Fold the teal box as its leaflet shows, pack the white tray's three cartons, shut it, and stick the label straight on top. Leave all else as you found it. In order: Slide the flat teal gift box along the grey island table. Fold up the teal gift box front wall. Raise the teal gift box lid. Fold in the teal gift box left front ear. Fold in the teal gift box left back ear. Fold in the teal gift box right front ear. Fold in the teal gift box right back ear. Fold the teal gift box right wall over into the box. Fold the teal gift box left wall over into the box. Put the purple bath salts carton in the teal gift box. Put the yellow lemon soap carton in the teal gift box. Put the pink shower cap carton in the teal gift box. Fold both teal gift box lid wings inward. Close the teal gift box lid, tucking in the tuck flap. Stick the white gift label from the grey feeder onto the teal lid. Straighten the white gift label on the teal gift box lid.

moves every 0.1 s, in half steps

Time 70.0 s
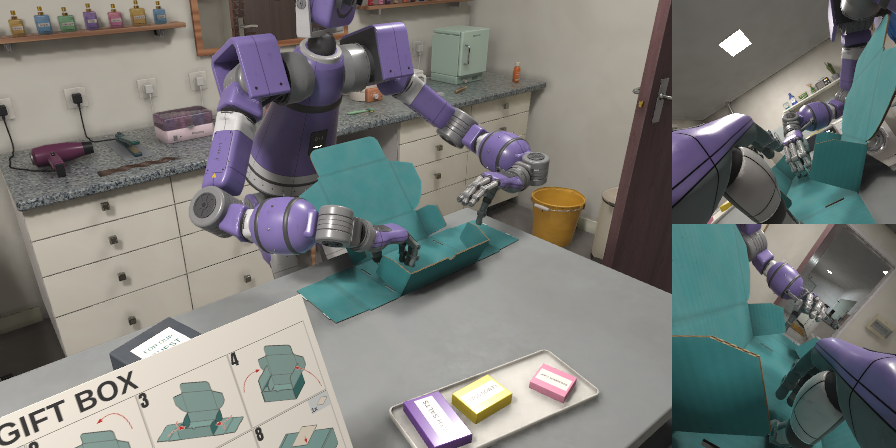C526 R528654508529594519578465552025t515528624i521567625m504568625r487568622e432624516 L577641547439569460551572547096t515512623i521394624m504394626r487393622e585616637

L571518543494502486500e516480508
L563514537494500488500e514480504
L546512527496500492500e510488500
L526508512
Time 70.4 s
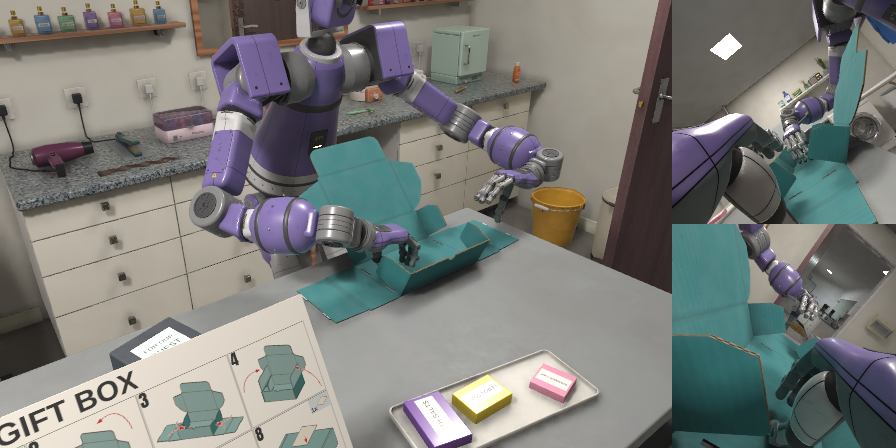C526 R528654508529594519578465552025t516528623i521567625m504568625r487568622e432624516 L591644556445572457557570544096t515512623i521394624m504394626r487393622e587613638

L508504502
Rt497469501
hold
L498504498t500495502i500503501m500502500r500503500
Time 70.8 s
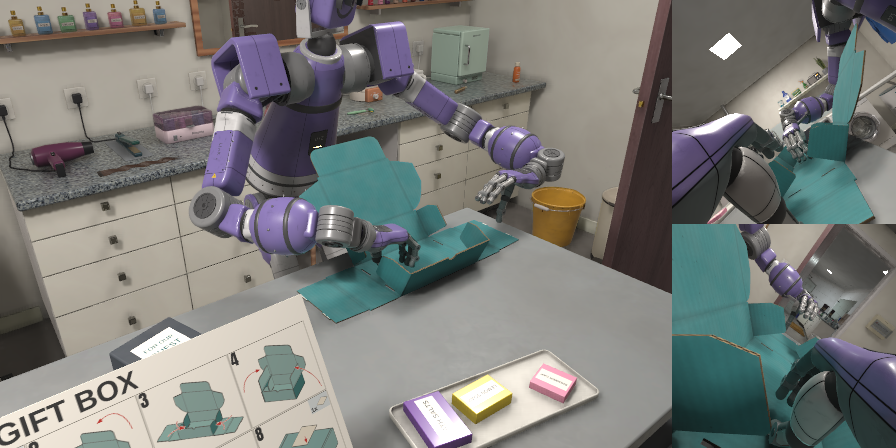C526 R528654508529594519578465552025t515528623i521567625m504568625r487568622e432624516 L591644556445572457557570544096t515512623i521394624m504394626r487393622e587613637

L496518496t500493502i500505502m500505500r500505500
L492530492t500494501i500504501
R498528500 L484524486t500496500i500505500m500504500r500504500
R500528502 L478510484i500501500m500504500r500504500
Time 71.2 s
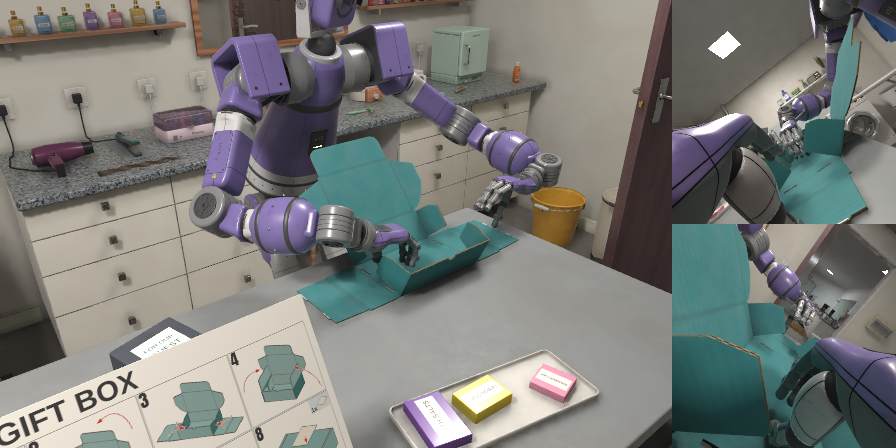C526 R528654508529594519578465552026t516527623i521567625m504568625r487568622e432624516 L589648555445572458557569544086t516502625i521404627m504399625r488399622e586615636

R504528504 L474506482i500498499
R504528504 L476504482i500496498
R506530506 L482500484
R504532504t496474500 L486494488t500497501i500495498
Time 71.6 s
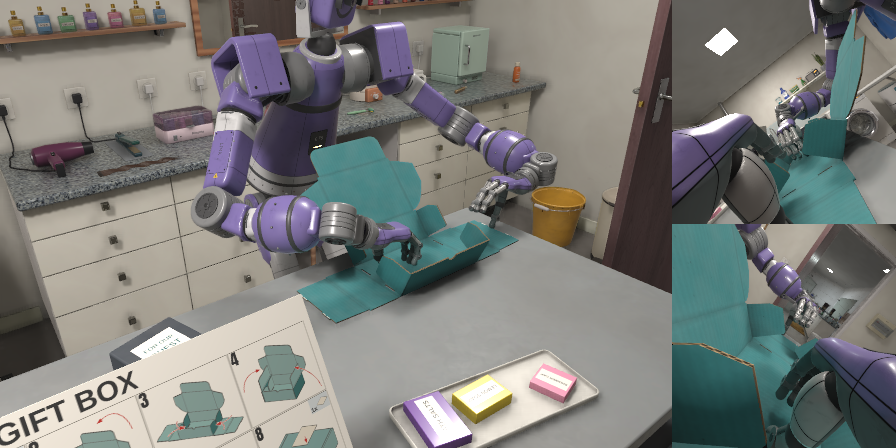C526 R530653509529594518578466552031t515522624i521567625m504568625r487568622e433624515 L586646553446573458558568545092t515511623i521405627m504402626r488401622e586615637

Rt496477500 L492484492t500489502i500494498m500501500r500503500
R500534502t496479501 L494472492t501484503i500496499m500502500
Rt496481501 L490464490r500502500
Rt496482501 L482458484500502500500e508486510
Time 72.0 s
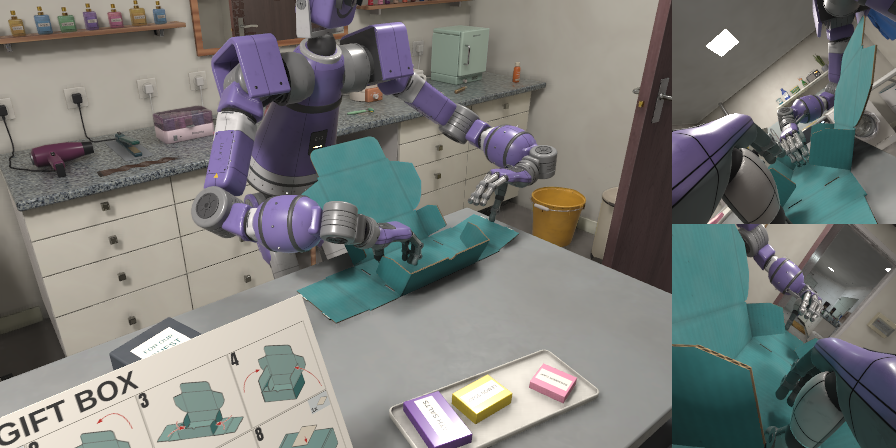C526 R530653509528594518578467552032t516521624i521567625m504568625r487568622e434624515 L585642552446573458558568545093t515512623i520403627m504403625r488404622e586614638

Rt496484501 L470458478502500498500e510484510
Rt495485501 L462460471504500494500r500498500
Rt495486502 L456470467504500494500t500482503i500499500m500501500
Rt495487502 L460480469504502498500t501481503
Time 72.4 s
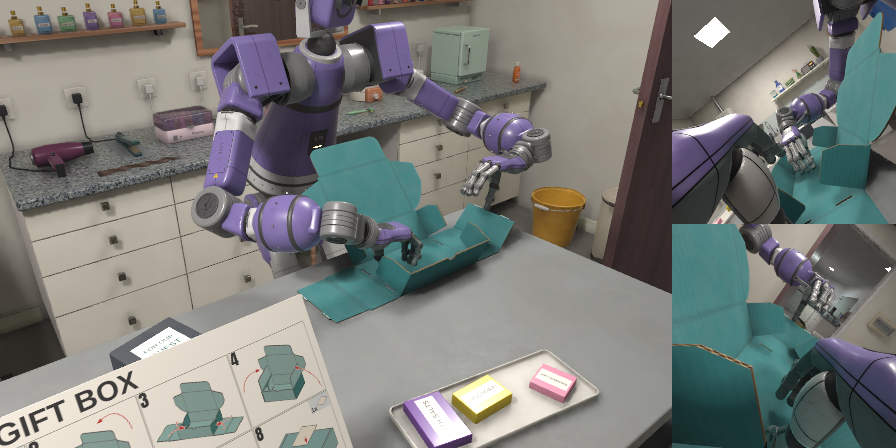C526 R529653508528594518578467552030t516522624i521567625m504568625r487568622e434624515 L579632548452579462562562548092t515510623i520402627m504404625r488402622e589609640

R496532500t495488502 L494498494498502506500t501480503i500501500m500501500
R494532498 L534514520492500512500t501483502i500502500m500502500
R496532498t495487502 L561534539490500514500t500506499i501499499m500498500
R498530500 L565548543492500512500i501499499
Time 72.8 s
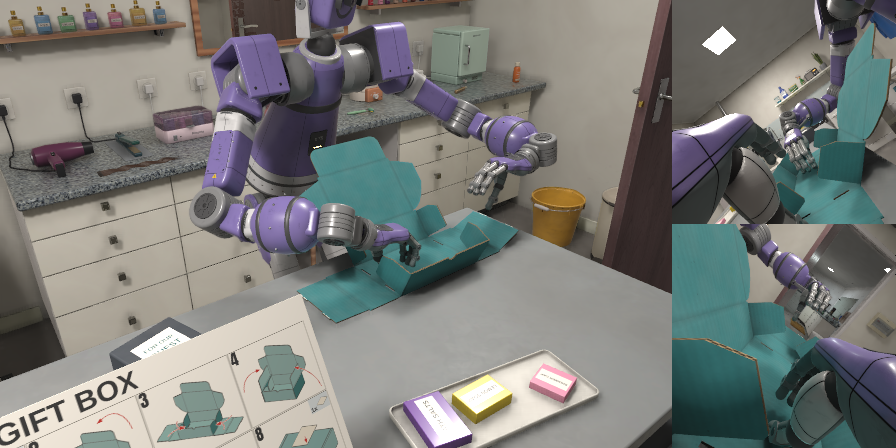C526 R528654508528594518578467552025t516527624i521567625m504568625r487568622e433624515 L584634551448575459560566545075t515494626i521404627m504405626r488402622e588610640

L538568523498500504500t500510499
L502578498506500494500e492516486
Rt495483501 L454558465514500484500e494508492
L425528443518500476500e498502496
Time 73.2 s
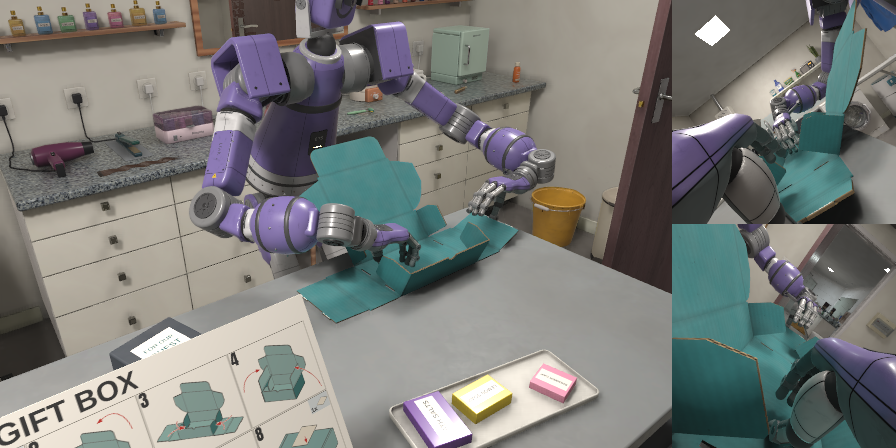C526 R528654508528594518578466552025t516528624i521567625m504568625r487568622e433624515 L583648550452579463563561549087t515505624i521403626m504403626r488402622e587614638

L417512439518500474500e502500492
Rt495483501 L431508449516500478500
L458500467510500486500
L482488484t500498501
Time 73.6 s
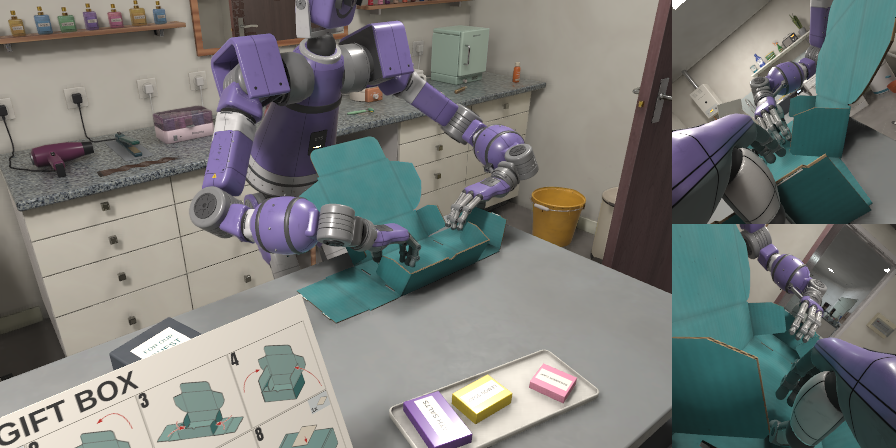C526 R528654508528594518578466552025t516528624i521567625m504568625r487568622e433624515 L572649542463589472570546554090t515508624i521403626m504403625r488402622e588613635

L492468492496500504500t500496501
L490452490492500512500t500493501
Rt495483502 L484442486488500518500
L476440480484500522500t500489502
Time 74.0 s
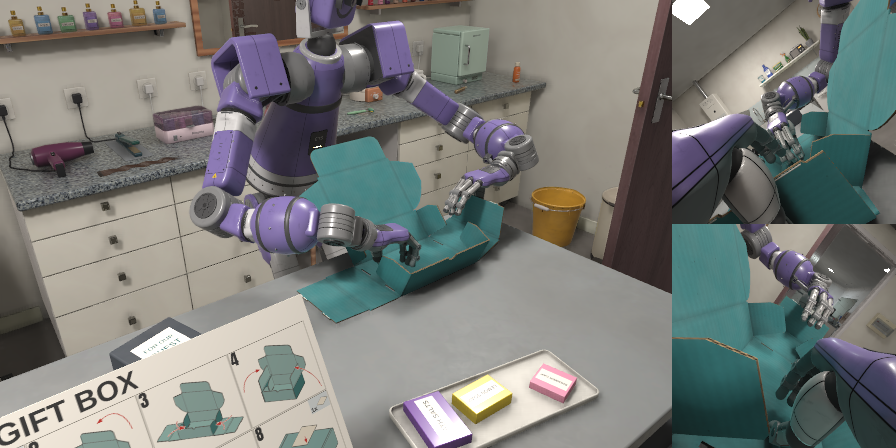C526 R528654508528594518578466552026t515527624i521567625m504568625r487568622e433624515 L569638540457584466566555551093t515511623i521403626m504403625r488402622e588613636

L468446474482500526500t500487503
L470456476482500526500t500487503
Rt495483502 L502474502486500520500t500487502e492508506
R500524502 L544488531492500512500t500490501e504490522
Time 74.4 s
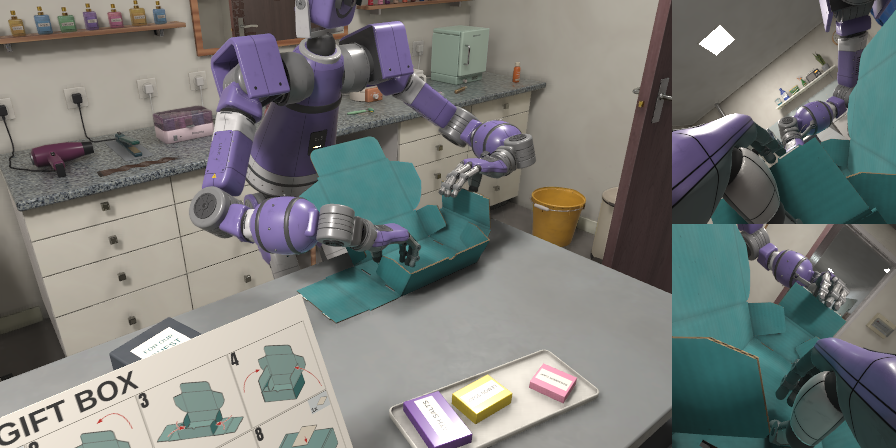C526 R528654508529594518578466552025t515528624i521567625m504568625r487568622e433624515 L566629539446573458558568545082t515499625i521403626m504403625r488402622e586615635

R500496502 L575486549498500504500t500495500
R500468502 L579474551t500498500
R500466498 L559456537504500496500t500503500
Rt502505499 L534448522506500494500t500507500
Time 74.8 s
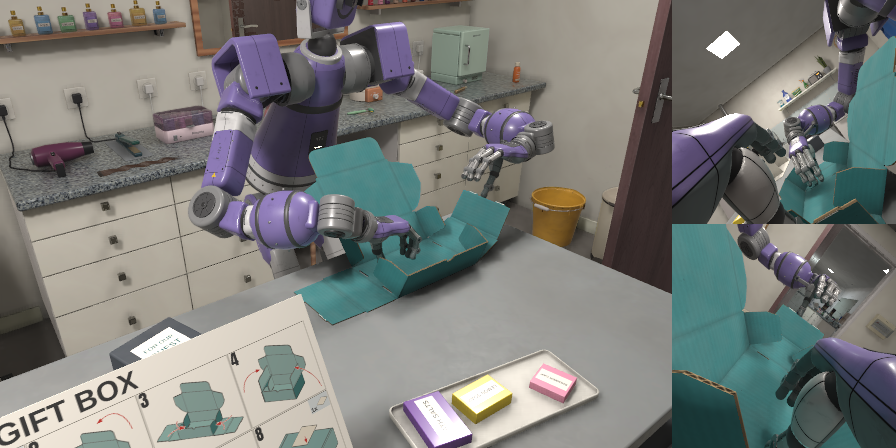C526 R528649508528594519578466552041t511511626i521567625m504568625r487568622e432623514 L579624547447574459558568545079t515497625i521403626m504403625r488402622e589609641

Rt504513499 L514464510
Rt504513499 Lt500504499
L500500500
hold
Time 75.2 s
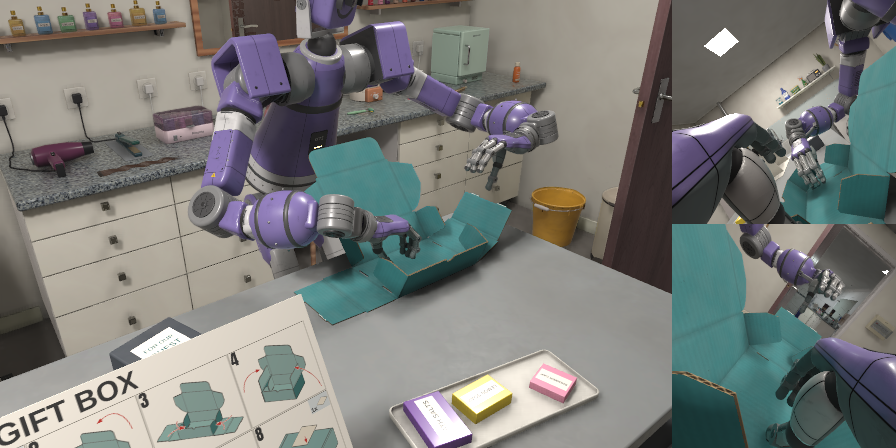C526 R528649508529594519578466552028t515525625i521567625m504568625r487568622e432623514 L581619549448575460559566546086t515504624i521403626m504403625r488402622e591606641

hold
Rt500501500
R500502502
L500502502
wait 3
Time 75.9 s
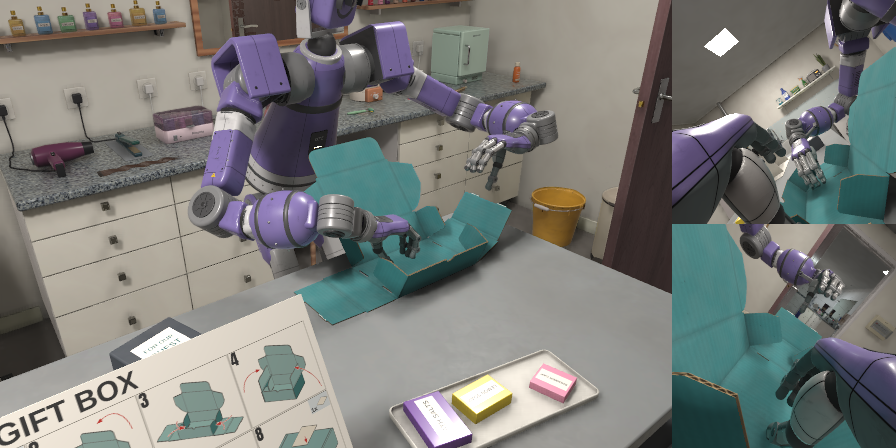C526 R528649508529594519578466552027t515526625i521567625m504568625r487568622e432623514 L581619549448575460559566546086t515504624i521403626m504403625r488402622e591606642

R498476498502500498500t500495500i500506500m500505500r500505500e496488490 L484504480504502494500t500494500i500504500m500505500r500505500
R498448494504500496500t500489500i500511500m500511500r500511500 L465506460506502490500t500488500i500510500m500511500r500511500
R496420488504502492500t500485500i500516500m500515500r500513500 L441510439510502484500i500510500m500511500r500511500
R494404488508502490500t500483500i500517500m500517500r500515500 L423516429514500482500t500495500i500502500m500505500r500504500e507506448
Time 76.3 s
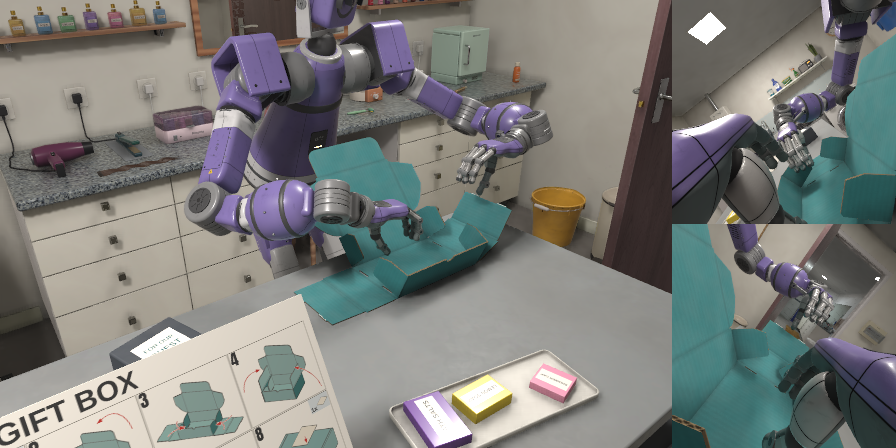C526 R528639507532593521577462551047t515516625i521578625m504578625r487578622e431620512 L575621542452580464564560548067t515494624i521412626m504412626r488412622e591607636

R490412490514506490500t500482500i500517500m500517500r500518500 L413516427514500480500t500498500i500503500m500502500r500502500
R486432492522512490500t500482499i500517500m500517500r500517499 L411520427514500480500t500495500i500501500m500501500
R482462494530516492500t500482498i500513500m500517500r500515499 L417528429512500480500t500499500i500499500
R482482496534518492500t500487498i500511498m501513500r500511499 L423540433512498482500t500498500i500499500m500501500
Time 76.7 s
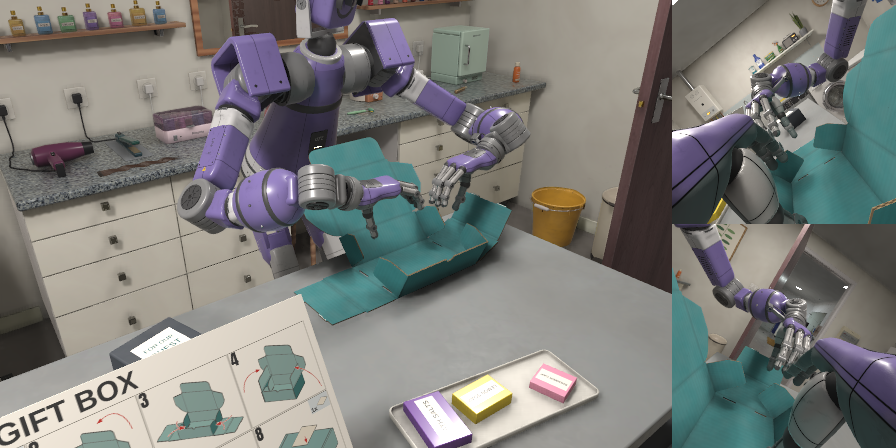C526 R525624506540585533578449536096t515490624i521603625m503603625r487602621e428618511 L556627525466591475573543554062t515490624i521412626m504414626r488414622e592609621

R482496498534520494500i500506498m501507499r500508500 L435562443510498486500t500502500i500502500
R482500500534520494500r500505500 L447582455508500488500
R482500500534520496500 L464600472504500492500
R482502500534518496500 L480602484e472532492
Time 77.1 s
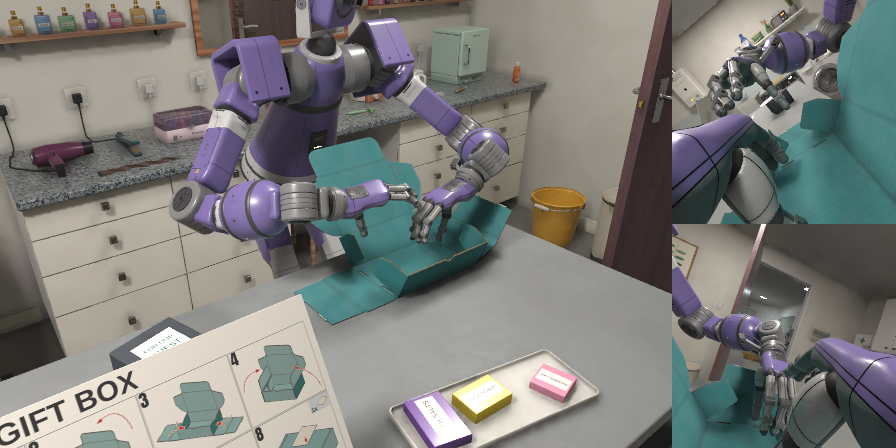C526 R522623506549574546580441511096t515486622i521605624m504608625r487608621e422621516 L546645517472594480575534556062t515492624i521415626m504415626r488414622e586615610

R480502500534518494500 L494580494
R482502502534518494500 L498548498
R482504502534520494500 L500530500
R482504502534520496500 L500530502
